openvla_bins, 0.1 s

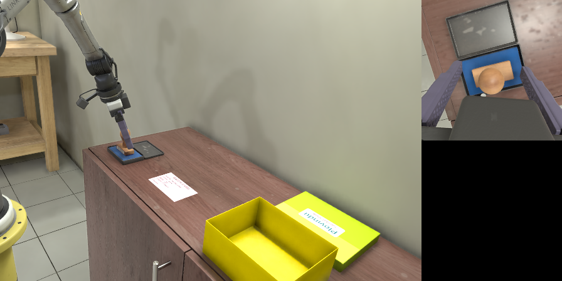R -253 -9 1025, 18 81 55, 34 48 -81, 80. Camera 1294, 10 -91 -41

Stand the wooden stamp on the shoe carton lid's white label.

128 128 128 125 129 125 255
